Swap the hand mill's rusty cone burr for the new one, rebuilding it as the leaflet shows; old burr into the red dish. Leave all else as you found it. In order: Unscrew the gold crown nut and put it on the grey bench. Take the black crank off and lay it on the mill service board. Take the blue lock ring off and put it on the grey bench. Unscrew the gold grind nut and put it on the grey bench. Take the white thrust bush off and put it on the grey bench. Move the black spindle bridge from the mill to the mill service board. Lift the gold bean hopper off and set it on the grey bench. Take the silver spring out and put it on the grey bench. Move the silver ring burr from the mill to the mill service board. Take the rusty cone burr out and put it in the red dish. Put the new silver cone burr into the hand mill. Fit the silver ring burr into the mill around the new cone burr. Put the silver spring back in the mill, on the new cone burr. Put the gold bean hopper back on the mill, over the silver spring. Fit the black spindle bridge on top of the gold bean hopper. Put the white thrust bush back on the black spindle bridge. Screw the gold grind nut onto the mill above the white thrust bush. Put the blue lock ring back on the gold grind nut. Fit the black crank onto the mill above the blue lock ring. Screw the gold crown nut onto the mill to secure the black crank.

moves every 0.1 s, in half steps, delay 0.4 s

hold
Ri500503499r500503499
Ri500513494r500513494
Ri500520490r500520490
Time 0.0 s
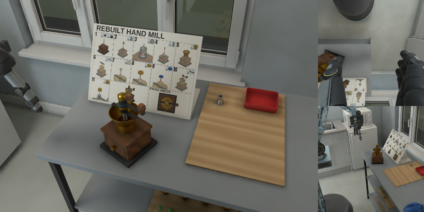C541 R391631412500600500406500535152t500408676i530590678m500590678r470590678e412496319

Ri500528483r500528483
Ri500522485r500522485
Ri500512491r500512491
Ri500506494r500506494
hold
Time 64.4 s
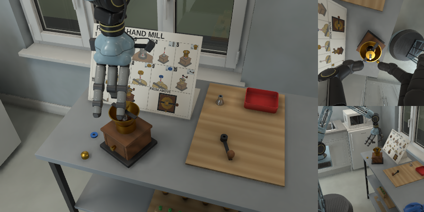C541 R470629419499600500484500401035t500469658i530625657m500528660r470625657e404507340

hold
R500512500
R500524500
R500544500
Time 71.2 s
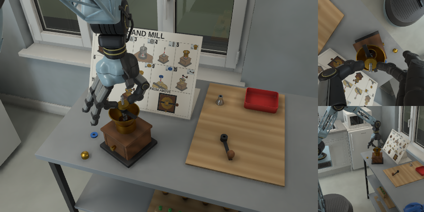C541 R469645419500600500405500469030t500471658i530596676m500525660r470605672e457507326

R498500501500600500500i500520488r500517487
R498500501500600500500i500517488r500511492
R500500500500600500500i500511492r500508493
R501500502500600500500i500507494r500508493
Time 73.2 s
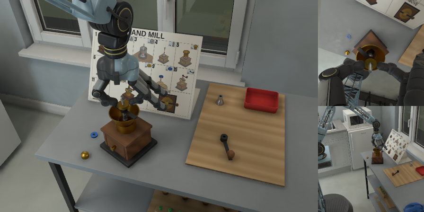C541 R470645419500600500600500494031t500472658i530622659m500526660r470618663e423506339

R500500500500598500500
R500500500500600500500t500503500i500503498m500496500
R499500498500600500500t500505500m500495500
R499502498500582500500t500501500m500495500
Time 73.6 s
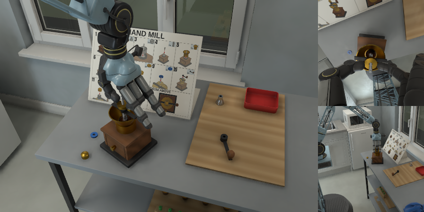C541 R470645419500600500572500431031t500472658i530622659m500526660r470623658e416508341

R499502498500546500500t500501499i500501499m500498499
R502502499t500503497i500496504m500495497r500499501
Rt500503498i500493506m500497498r500497503
Rt500504498i500493506m500496498r500495504
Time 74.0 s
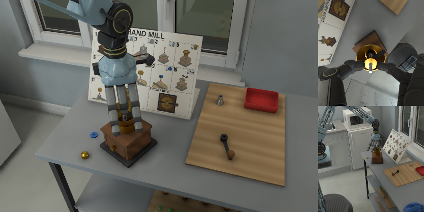C541 R469645419500600500511500401027t500473659i530624658m500524661r470623659e409510345

R503500500500494500500t500505498i500495504m500495498r500495504
R503500500500464500500i500493505m500494498r500495504
R503500500500426500500t500506498i500493505m500493498r500493505
R503500500500402500500i500492505m500492497r500492505
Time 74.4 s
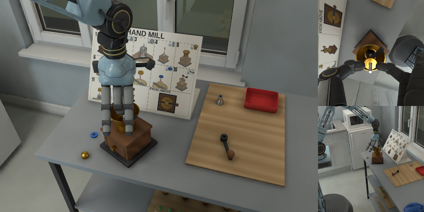C541 R469645419500600500499500400027t500473658i530620661m500523660r470621660e406511346

R501500502500398500500t500507497i500492505m500491496r500493505
R501500502500398500500i500492505m500490496r500492505
R501500502500398500500i500492505r500492505
R501500502500398500500i500492504
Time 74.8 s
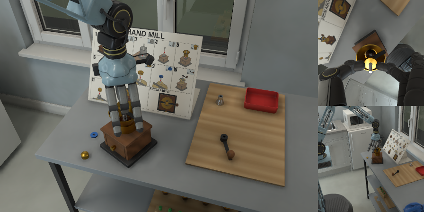C541 R469645419500600500531500405026t500473658i530612667m500523660r470614666e409510345

R501500502500398500500r500495503
R501500502500398500500i500496502r500496502
R500500503500398500500i500496502
R498500501500398500500
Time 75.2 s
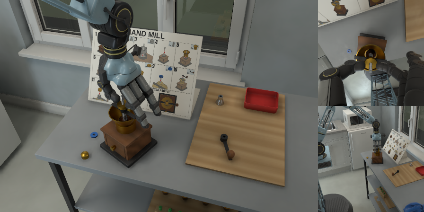C541 R470645419500600500586500449026t500474658i530603673m500523660r470604672e417508341

R498500501500398500500i500497501r500498501
R498500501501400502500
R498500501501400502500
R498500501500398500500
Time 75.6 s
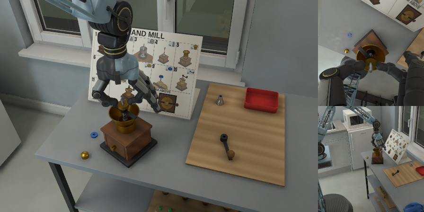C541 R470645419500600500598500518026t500473658i530597675m500523660r470599675e424506338

R498500501500398500500
R497500500500398500500
R499500498500398500500
R499500498500398500500
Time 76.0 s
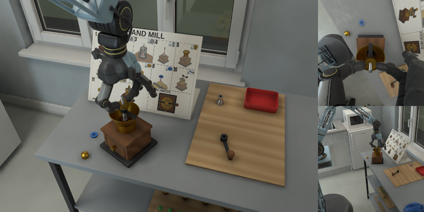C541 R469645419500600500563500577026t500474658i530595676m500523660r470598675e431505336

R499500498500400500500
R499500498500400500500
R499500498500398500500
R499500498500398500500
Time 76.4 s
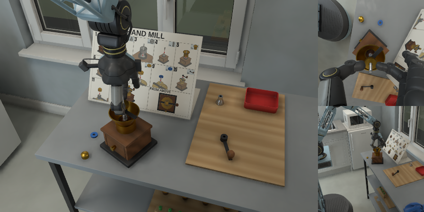C541 R469645420500600500497500600026t500474658i530595676m500522660r470598675e437505333

R499500498500398500500
R499500498500398500500
R500500497500398500500
R502500499500400500500
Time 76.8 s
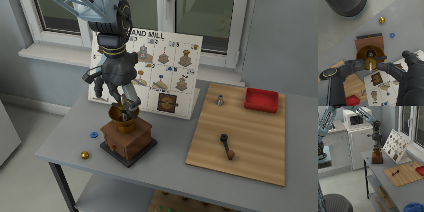C541 R469645419500600500432500574026t500474658i530595676m500522660r470598675e444505331

R502500499499400498500e526506491
R502500499499398498500
R502500499500398500500
R502500499500398500500
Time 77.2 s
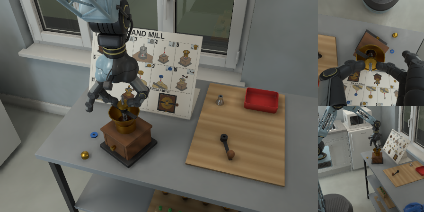C541 R469645419500600500401500512025t500474658i530595676m500522660r470598675e450506328

R502500499500420500500t500504498m500495498r500499500
R500500500500464500500t500501500m500499500r500499500
R500500500500518500500t500499500m500501500r500501500
R500500500500564500500r500501500
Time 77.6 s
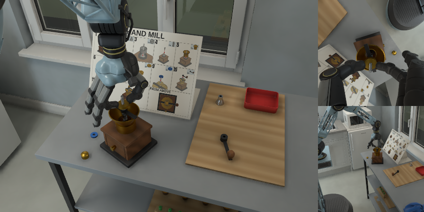C541 R469644419500600500417500444025t500474658i530595676m500522660r470598675e457507326

R498500501500590500500t500498500m500502500
R498500501501600502500t500498500
R498500501500602500500t500498500m500502500
R500500500500600500500t500499500i500507497r500506497
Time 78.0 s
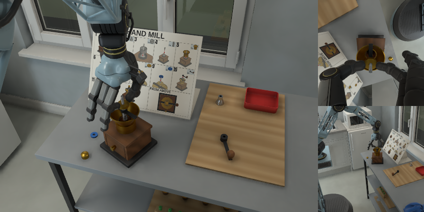C541 R469644419500600500427500432026t500473658i530595676m500523660r470598675e460508325

R498500501500600500500i500515492r500514492
R500500500500600500500i500520489r500519487
R500500500500600500500t500501500i500518488r500516488
R500500500500600500500i500514489r500513490
